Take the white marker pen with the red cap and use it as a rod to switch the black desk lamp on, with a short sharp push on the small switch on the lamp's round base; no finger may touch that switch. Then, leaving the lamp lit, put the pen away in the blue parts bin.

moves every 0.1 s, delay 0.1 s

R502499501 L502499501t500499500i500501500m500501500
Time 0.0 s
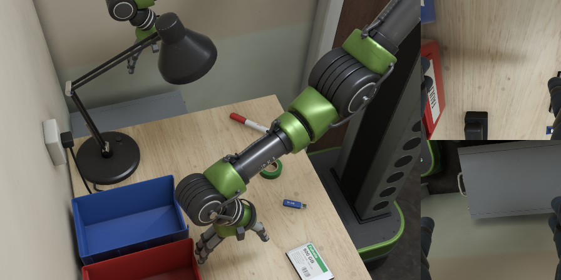C552 R465751525500600500404500473126t500425646i512574647m488574647e527665543 L515751378500600500596500527126t500575645i512426647m488426647e566666419

L506500497500500503500t500491500i500509500m500509500
L513503492500500508500t500488500i500512500m500512500
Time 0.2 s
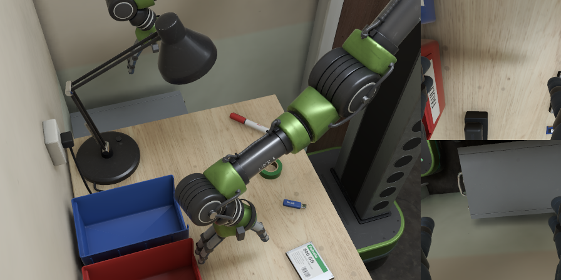C552 R465751525500600500404500473126t500425646i512574647m488574647e527665543 L515751378500600500596500527126t500574646i512427647m488427647e566666419

L521503489500499514500t500489500i500511500m500511500
L527502491500498519500t500489500i500511500m500511500
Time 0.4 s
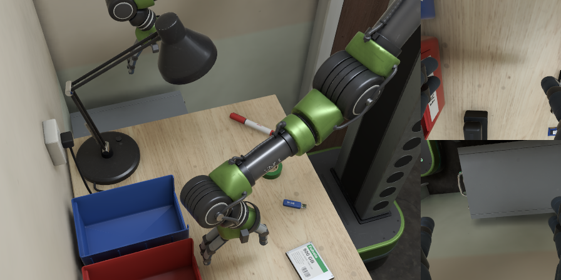C552 R465751525500600500404500473126t500425646i512574647m488574647e527665543 L517752377495600500596504527112t500565646i512436647m488436647e569668419

R502498501 L529497498499495522500t500489500i500511500m500511500
L529493509499492522500t500489500i500511500m500511500
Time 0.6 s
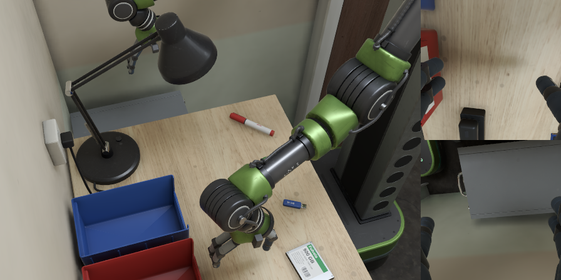C552 R465751525500600500404500473126t500425646i512574647m488574647e527665543 L521753375484599500595515529100t500559646i512442647m488442647e577675421

L526488523500489522500t500489500i500511500m500511500
L523485536501486520500t500489500i500511500m500511500
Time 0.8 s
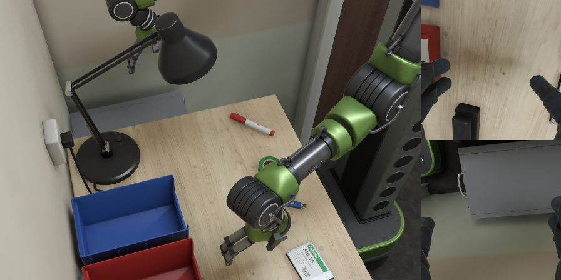C552 R465751525500600500404500473126t500425646i512574647m488574647e527665543 L525751376472596499591527533087t500552646i512449647m488449647e587681426

L520482549502484518500t500489500i500511500m500511500
L518481558503483515500t500489500i500511500m500511500
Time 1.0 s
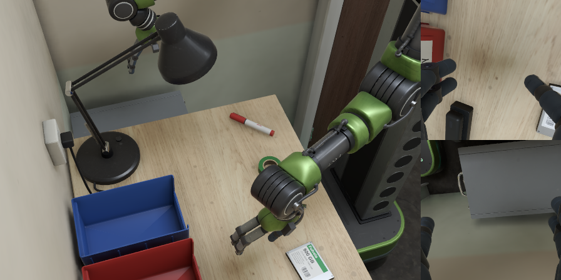C552 R465751525500600500404500473126t500425646i512574647m488574647e526665543 L528749382461592497584537540073t500546646i512455647m488455647e597687433

L515483565504482511500t500489500i500512500m500512500
L513485569505482508500t500497499i500503499m500503499
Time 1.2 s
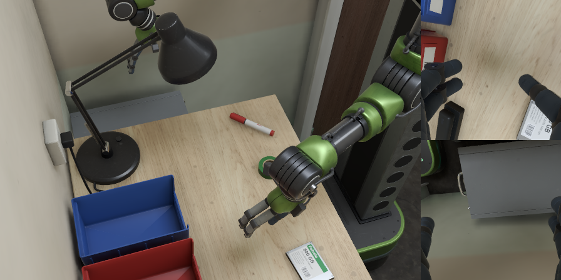C552 R465751525500600500404500473126t500425646i512574647m488574647e526665543 L531746391454589494576543549060t500539646i512462647m488462647e606690442

L510489571506483504500t500489498i500509499m500509499
L508492571507484501500t500497500i500502500m500502500
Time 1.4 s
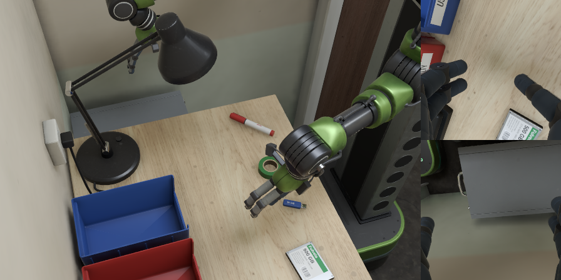C552 R465751525500600500404500473126t500425646i512574647m488574647e526664543 L533743403451587491569544558053t500536645i512466646m488466646e614692449

L505495571508486498500t500490498i500508499m500508499
L503498571509487496500t500500501i500500501m500500501
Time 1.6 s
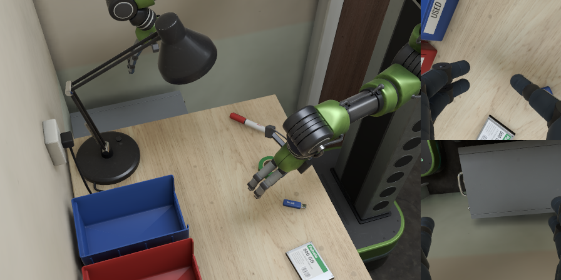C552 R465751525500600500404500473126t500425646i512574647m488574647e526664543 L534742414452587490563542565045t500531645i512469646m488469646e621692455

L501501572510488494500i500500501m500500501
L499503572510488493500t500503501i500498500m500498500
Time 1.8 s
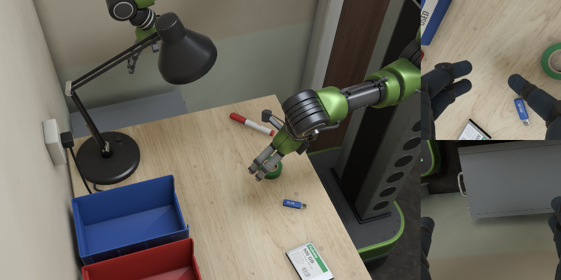C552 R465751525500600500404500473126t500425646i512574647m488574647e526664542 L535742426455589491559537572042t500529645i512470647m488470647e626692457

L497505571511489491500t500502500
L495507571511491490500
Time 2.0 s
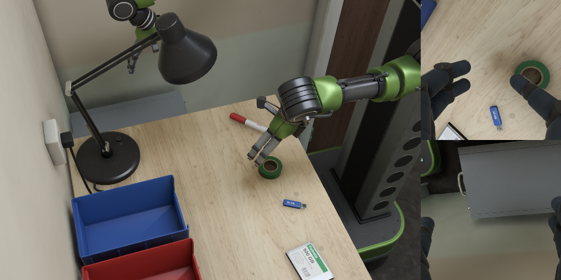C552 R465751525500600500404500473126t500425646i512574647m488574647e526664542 L535743438460591492555531578044t500531646i512469647m488469647e629692458

L492509570511492489500
L489510570511492489500
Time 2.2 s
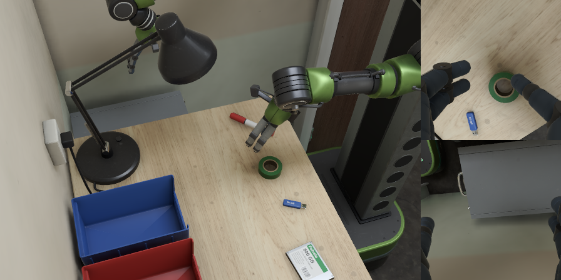C552 R465751525500600500404500473126t500425646i512574647m488574647e526664542 L534744449465594496552523582045t500532645i512469646m488469646e629692457

L486510569511492489500
L484511569510493488500
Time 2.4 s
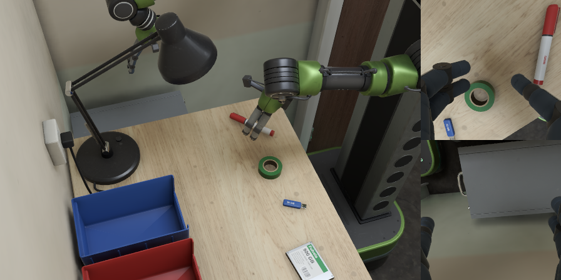C552 R465751525500600500404500473126t500425646i512574647m488574647e526664542 L533746461472596499549515586045t500532645i512469646m488469646e627692455

L483510562509494489500
L484509553507495491500
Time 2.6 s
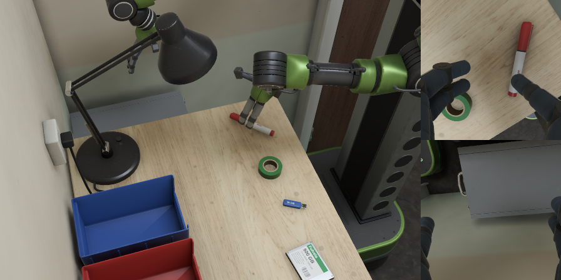C552 R465751525500600500404500473126t500425646i512574647m488574647e526664543 L530748475480598504546506589045t500532645i512469646m488469646e620692454

L488506537506496494500
hold
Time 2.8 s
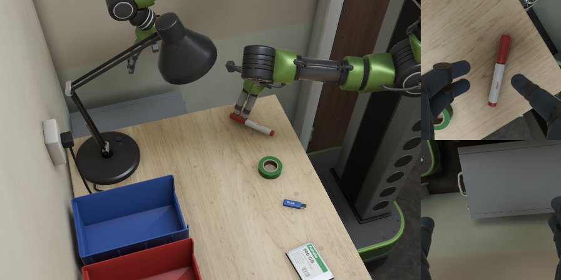C552 R465751526500600500404500473126t500425646i512574647m488574647e526664543 L528749481483598506544502590045t500532645i512469646m488469646e617692455

hold
hold
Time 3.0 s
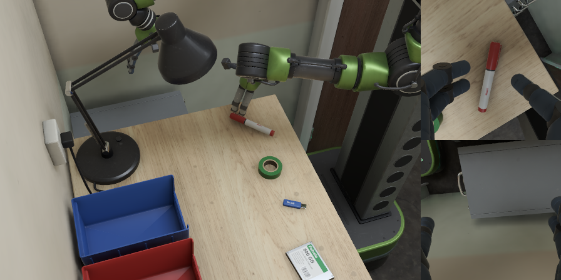C552 R465751526500600500404500473126t500425646i512574647m488574647e526665543 L527750484485599508543499590045t500532645i512469646m488469646e614692455

hold
L501500500
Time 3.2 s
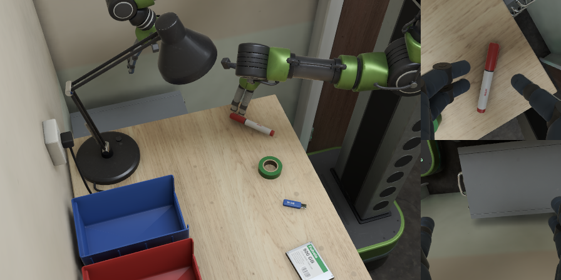C552 R465751526500600500404500473126t500425646i512574647m488574647e526665543 L527750484485599509543499590045t500532645i512469646m488469646e614692455

R501500500
R501503500e498502499 L501499500e498504500
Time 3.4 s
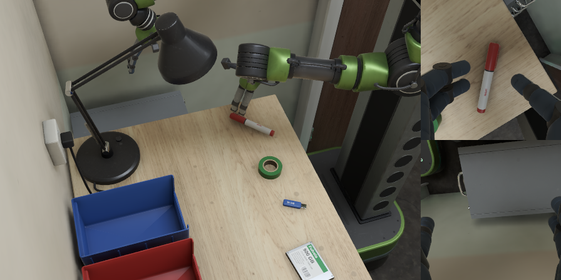C552 R465751525500600500404500473126t500425646i512574647m488574647e526664543 L527750484485598509543499590045t500532645i512469646m488469646e614692455

R501507500e498506500 Le499508500
R502512500e499512500 Le499513500
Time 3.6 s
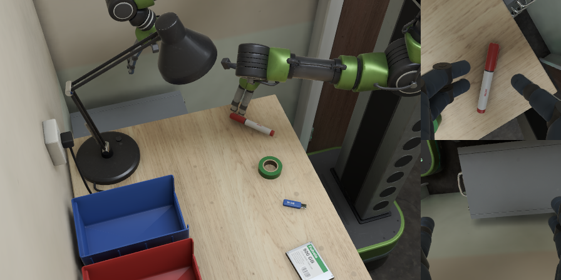C552 R465752525500600500404500473126t500425646i512574647m488574647e526664542 L527750484485598509543499590045t500532645i512469646m488469646e614692455

R502515500e499516500 Le498517500
R502519500e499519500 Le497520500
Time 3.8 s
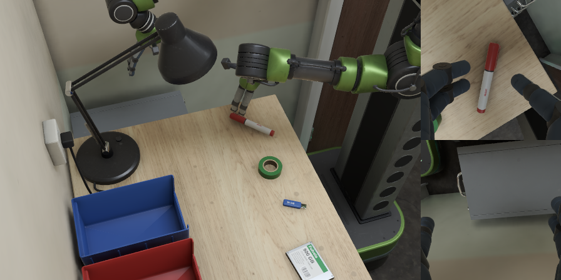C552 R465754525500600500404500473126t500425646i512574647m488574647e526666542 L527750484485598509543499590045t500532645i512469646m488469646e614694455

R501522500e498522500 Le497523500
R501524500e498523500 Le496525500
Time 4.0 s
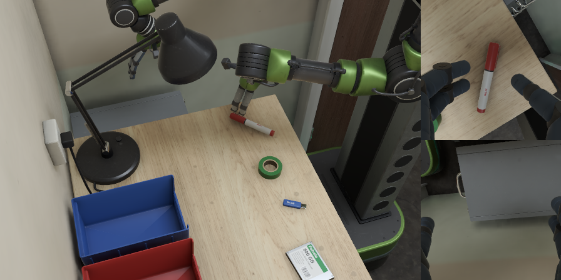C552 R465758525500600500404500473126t500425646i512574647m488574647e526670543 L527750484485598509543499590045t500532645i512469646m488469646e614697455

R501525500e498524500 Le496526500
R501524500e498524500 Le495526500
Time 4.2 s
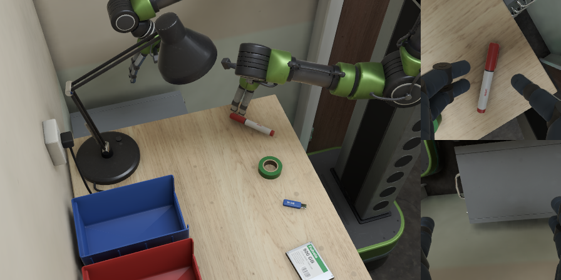C552 R465762525500600500404500473126t500425646i512574647m488574647e526674542 L527750484485598509543499590045t500532645i512469646m488469646e614701455

R502523500e499523500 Le494525501
R502521500e499521500 Le494523501
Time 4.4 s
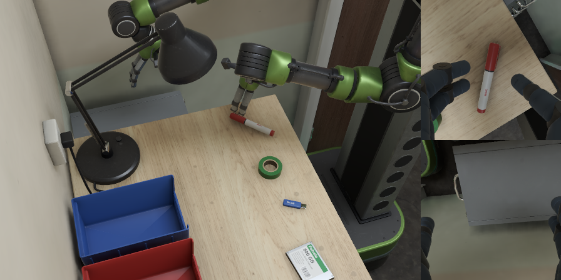C552 R465767525500600500404500473126t500425646i512574647m488574647e526680542 L527749484485598509543499590045t500532645i512469646m488469646e613708455

R502519500e498518500 Le494519501
R501515500e498514500 L501500500e495516500
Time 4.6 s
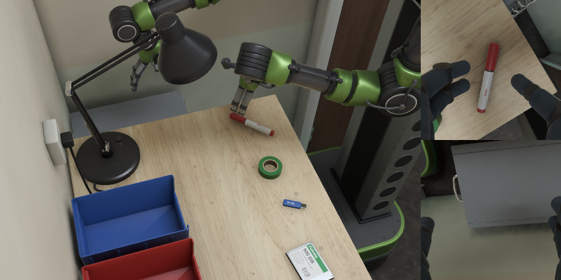C552 R465770525500600500404500473126t500425646i512574647m488574647e526682542 L527749484485598509543499590045t500532645i512469646m488469646e613709455

R501511501e498510500 Le496512500
R501506501
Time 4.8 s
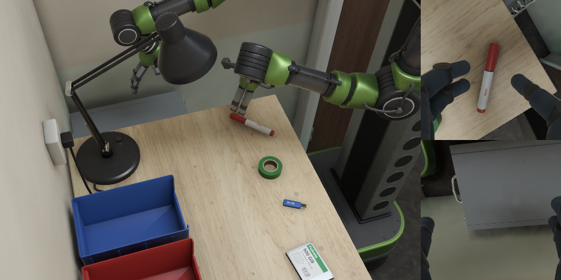C552 R465773525500600500404500473126t500425646i512574647m488574647e526685542 L527749484485598509543499590045t500532645i512469646m488469646e612712455

hold
R502500500
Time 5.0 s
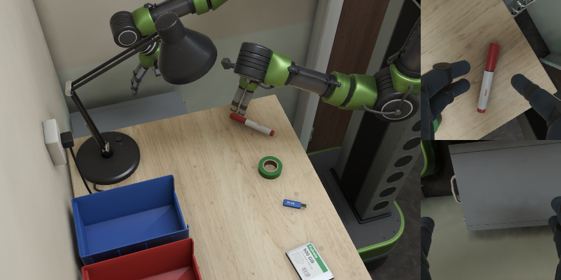C552 R465774526500600500404500473126t500425646i512574647m488574647e526687543 L527749484485598509543499590045t500532645i512469646m488469646e612714455

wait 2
L506508498498501497500
L511517495496501494500t500496500i500503500m500503500
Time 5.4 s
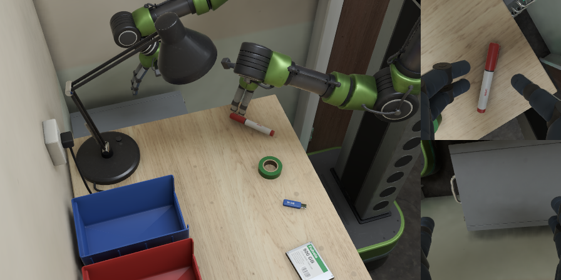C552 R465774525500600500404500473126t500425646i512574647m488574647e526687543 L527749484485598509543499590045t500532645i512469646m488469646e612714455

L514525493494502491500t500495500i500504500m500504500
L514529493493502489500i500504500m500504500
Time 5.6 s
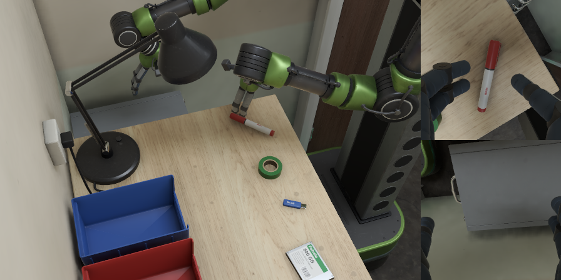C552 R465774525500600500404500473126t500425646i512574647m488574647e526687543 L528752483488599507543499590045t500531645i512469646m488469646e612714455

L511528495494502490500t500499500i500500501m500500501
L508527497496502493500t500495499i500503500m500503500
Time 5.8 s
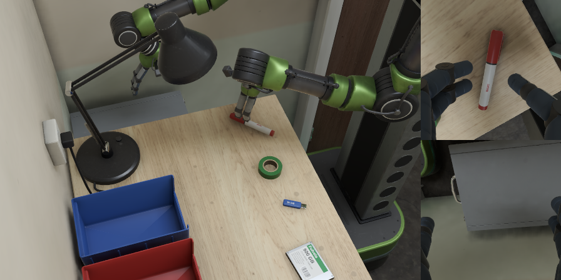C552 R465774525500600500404500473126t500425646i512574647m488574647e526687543 L531756482493600503544500590038t500528645i512472646m488472646e612714455

L505529498t500499500
L503530499t500496499
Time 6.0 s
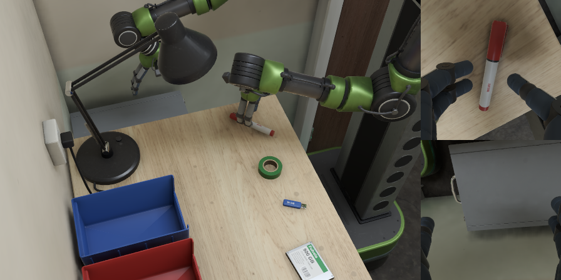C552 R465774525500600500404500473126t500425646i512574647m488574647e526687543 L532761481499600500545500589037t500527645i512472647m488472647e611714456

L502523500t500501500i500500501m500500501
L502513500500500500500i500501500m500501500
